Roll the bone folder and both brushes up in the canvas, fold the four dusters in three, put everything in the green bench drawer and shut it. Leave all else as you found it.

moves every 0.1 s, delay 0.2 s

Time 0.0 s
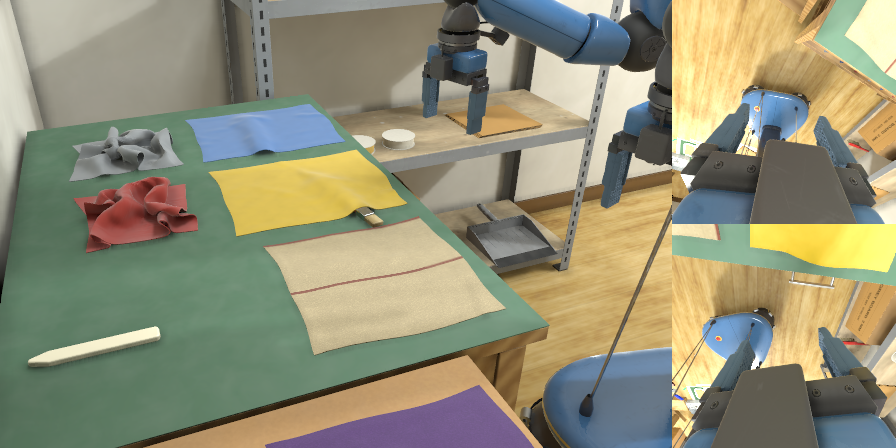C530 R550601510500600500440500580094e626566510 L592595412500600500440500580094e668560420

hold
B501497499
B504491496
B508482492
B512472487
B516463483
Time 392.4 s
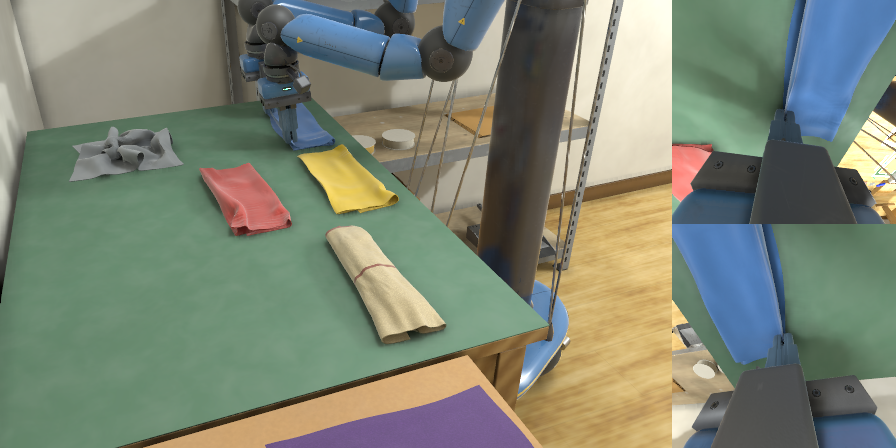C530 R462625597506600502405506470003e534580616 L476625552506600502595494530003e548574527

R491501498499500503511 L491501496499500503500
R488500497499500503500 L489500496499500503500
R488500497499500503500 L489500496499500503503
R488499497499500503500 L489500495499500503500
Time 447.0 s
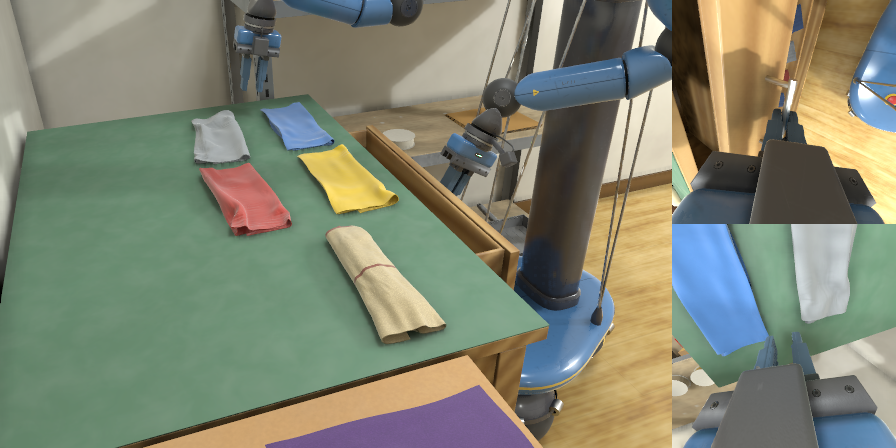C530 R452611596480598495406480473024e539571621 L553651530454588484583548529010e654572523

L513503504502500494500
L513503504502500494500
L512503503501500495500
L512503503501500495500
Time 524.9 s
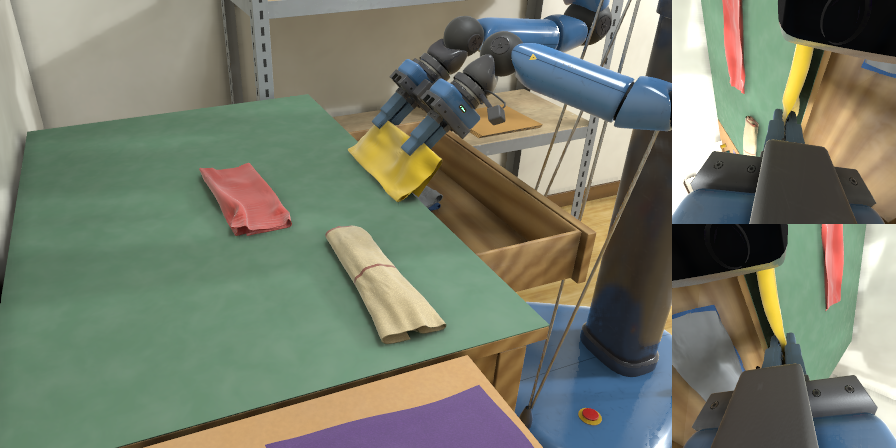C530 R520611535431569476435427478009e632575584 L531612504431568476565573522007e636581471

hold
hold
hold
hold
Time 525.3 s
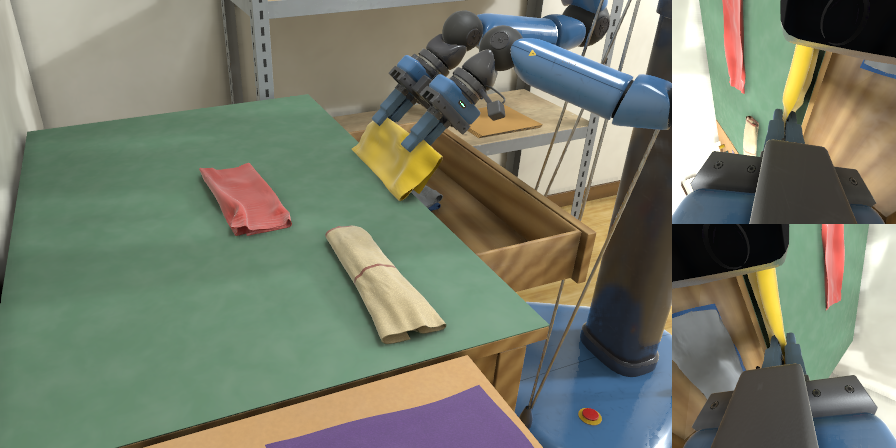C530 R520611535432569477434428478009e632575584 L531611504432569477565572523007e635581472

R503493500 L504492500500500499500
R507486500501500499500 L509486500500500498500
R511488498501500498500 L511489499
R513494494 L513494495500500499500
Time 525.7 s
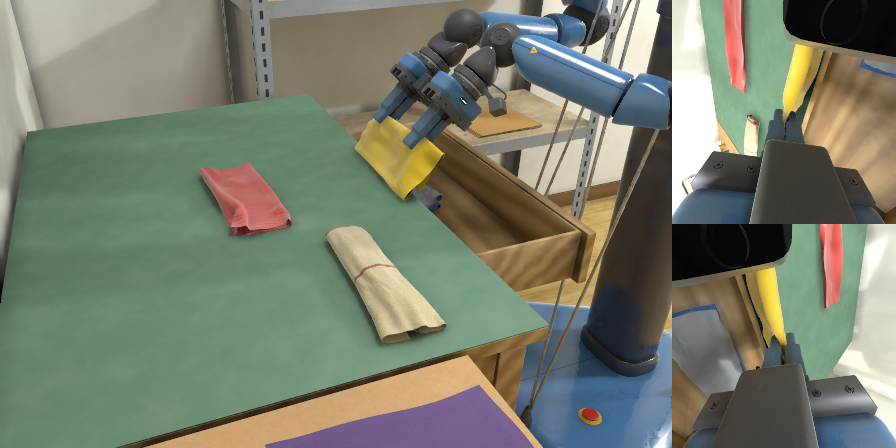C530 R521609535432570477434428478009e632575584 L532609504432570477566572523007e635581472

R515499489500500499500 L515498489500500498500
R517500484 L517500484
R516500480501500499500 L515501480501499499500
R513502478 L513502478
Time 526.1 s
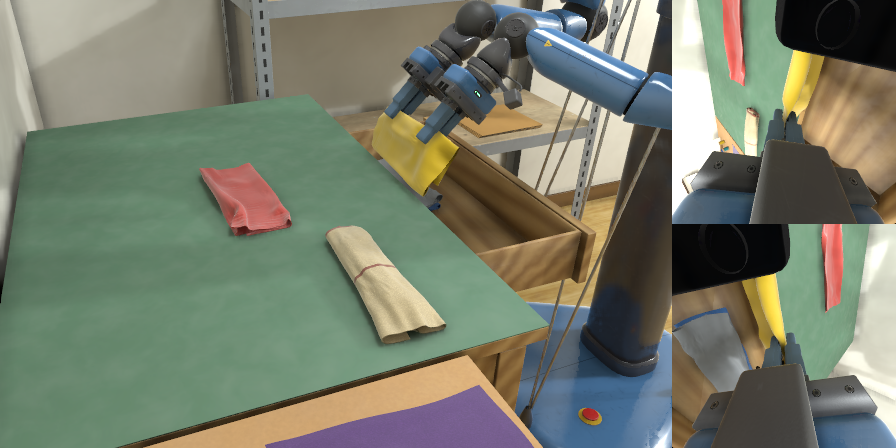C530 R526607533433571477433430477009e632574589 L537606502434571477568570523007e639581469

R510504476 L511503476500500500500
R510505474 L510504475
R510506475 L509506475
R509507477 L509508476
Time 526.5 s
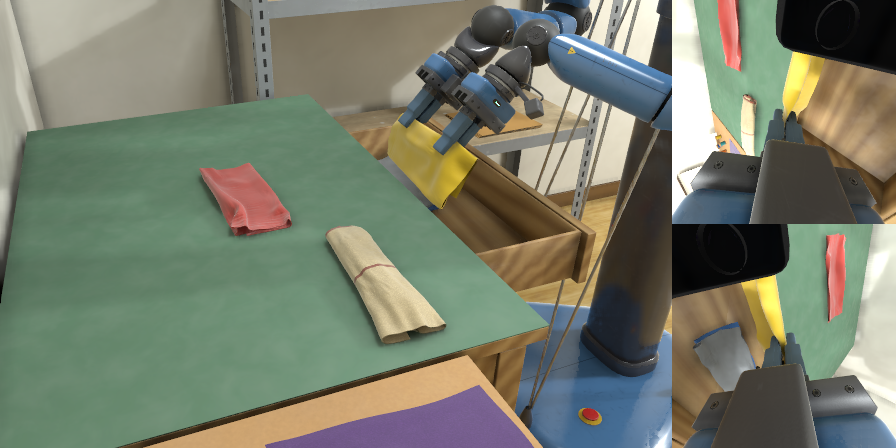C530 R532608522434572478432430477009e625575593 L543607491435572477568569523007e648580464

R508510480 L508510480
R506512483 L507512483
R505516487 L505516486
R503518489 L504518489
